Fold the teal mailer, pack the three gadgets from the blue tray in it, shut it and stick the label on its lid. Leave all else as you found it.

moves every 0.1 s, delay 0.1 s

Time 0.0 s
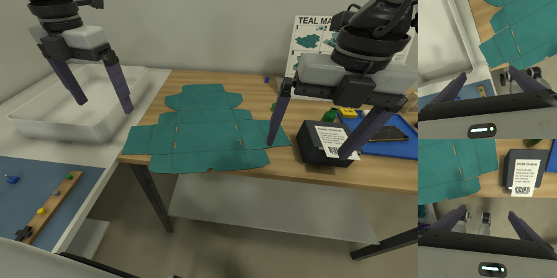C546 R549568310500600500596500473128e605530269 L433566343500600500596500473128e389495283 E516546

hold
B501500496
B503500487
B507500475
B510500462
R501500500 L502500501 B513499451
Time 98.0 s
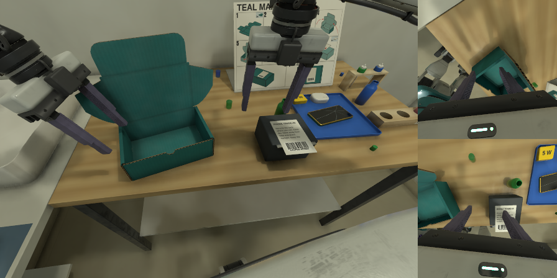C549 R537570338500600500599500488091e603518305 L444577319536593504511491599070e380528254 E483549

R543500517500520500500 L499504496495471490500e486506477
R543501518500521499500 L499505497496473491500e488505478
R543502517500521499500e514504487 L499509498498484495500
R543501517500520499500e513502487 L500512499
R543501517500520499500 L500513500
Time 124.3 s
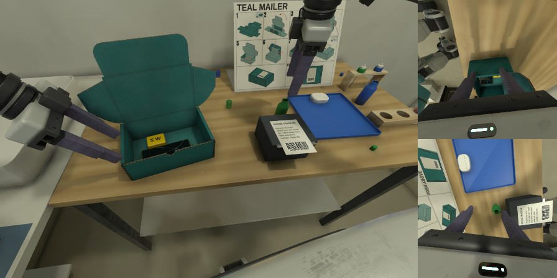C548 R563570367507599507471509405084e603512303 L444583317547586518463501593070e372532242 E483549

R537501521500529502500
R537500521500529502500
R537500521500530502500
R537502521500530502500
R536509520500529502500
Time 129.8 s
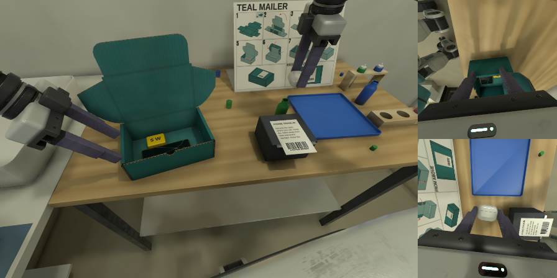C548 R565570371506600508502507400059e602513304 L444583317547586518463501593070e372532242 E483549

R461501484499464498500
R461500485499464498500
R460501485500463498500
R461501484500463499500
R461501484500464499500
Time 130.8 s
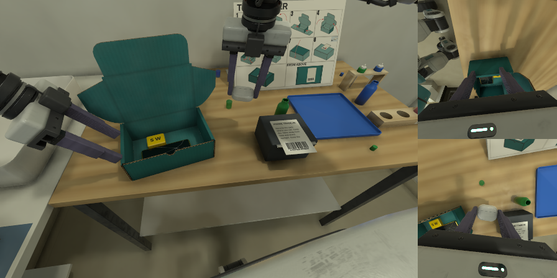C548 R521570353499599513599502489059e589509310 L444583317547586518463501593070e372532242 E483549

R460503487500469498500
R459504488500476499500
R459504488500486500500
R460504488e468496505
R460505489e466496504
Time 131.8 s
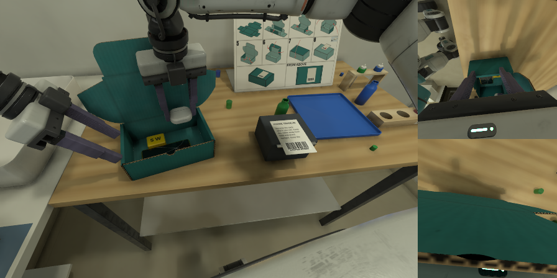C549 R479580341497599511594499533059e555510317 L444583317547586518463501593070e372532242 E483549

hold
hold
hold
R499518502
R499534503
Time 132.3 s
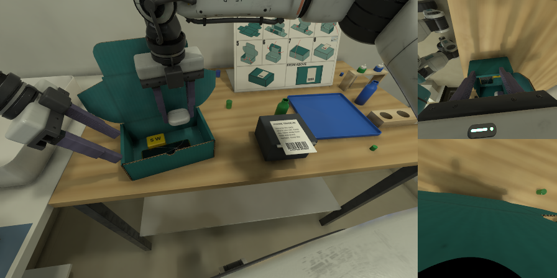C548 R478581341496599512595500533059e554511318 L444583317547586518463501593070e372532242 E483549

R500537502
R500530501
R500522500
R500514500500500500514
R500507500500500500507
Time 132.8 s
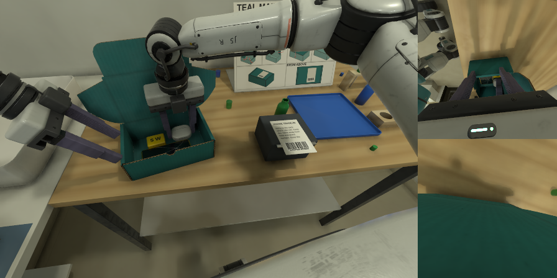C548 R478597342496599512595500533059e554519320 L444583317547586518463501593070e372532242 E483549

hold
hold
hold
hold
hold
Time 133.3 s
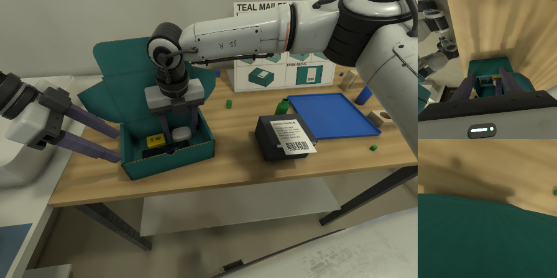C548 R478599342496599512595500533066e554520320 L444583317547586518463501593070e372532242 E483549

hold
R500486500
R500470499
R501462497
R502461494499500500479e503479494
R504465491
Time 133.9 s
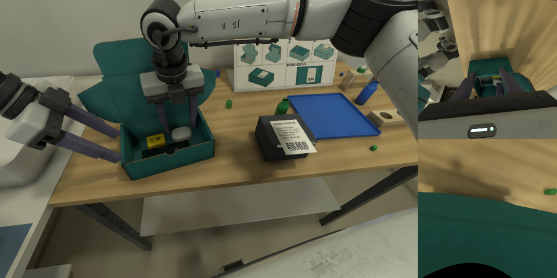C548 R478587341496599512595500533066e555515319 L444583317547586518463501593070e372532242 E483549

R506470489499502500500
R511476491494511504500
R518481496488520508500
R525489503485526509500
R528495508484528510500
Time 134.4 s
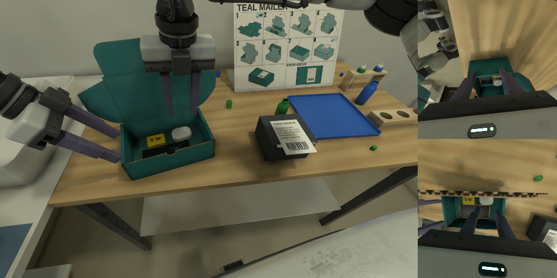C548 R484571336491600504598508516045e563508317 L444583317547586518463501593070e372532242 E483549

R528498510484528511500
R529499511484528510500e541513493
R529498511484528510500e540512490
R529498511484527511500e539515489
R529499511484527511500e539516486
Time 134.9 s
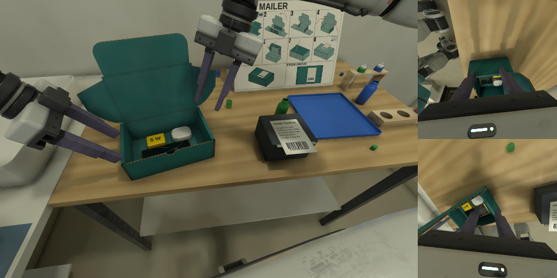C548 R500569341467593485588524458045e586516314 L444583317547586518463501593070e372532242 E483549

R528499512484528510500
R523499517484528510500
R516499523484528510500
R505500527484528510500
R496500530485527510500
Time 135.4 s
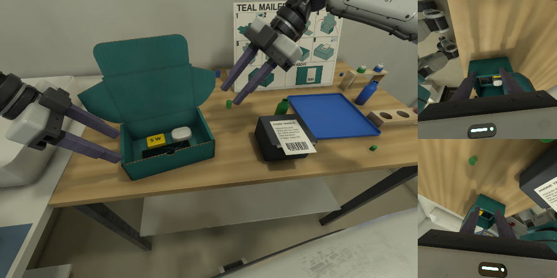C548 R514569350440578484547518414045e604525306 L444583317547586518463501593070e372532242 E483549

R491500531487525510500
R490500530489522508500
R490500529493513505500e488500509
R488500528
R481501517
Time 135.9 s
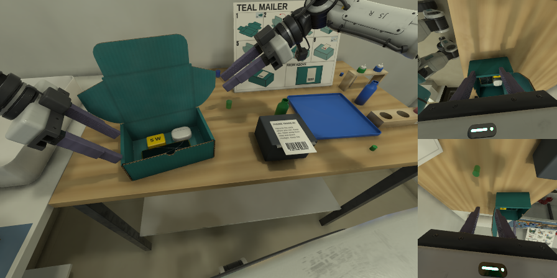C548 R510568367424565495506500400045e603528307 L444583317547586518463501593070e372532242 E483549

R475501504501499500500
R476501498501493499500
R482501495500487499500
R490501497500490500500
R497500499
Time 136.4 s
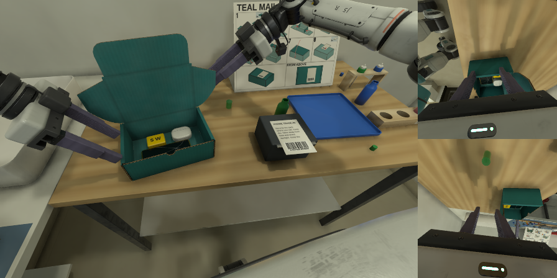C548 R499568370425565487516500401045e590528315 L444583317547586518463501593070e372532242 E483549

hold
hold
R504501489
R508501478500499500500
R506500475500496500500
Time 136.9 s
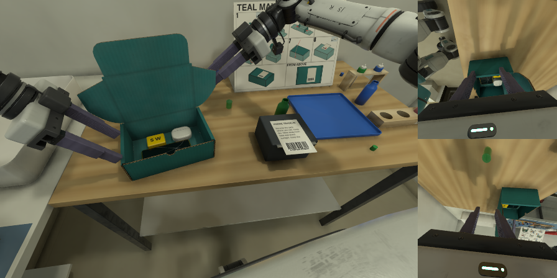C549 R499568367425565485519500402045e590528314 L444583317547586518463501593070e373532242 E483549

R499500475499492500500
R492500475499490500500
R486500477499491500500
R481501481e495497502
R478501484e495495502
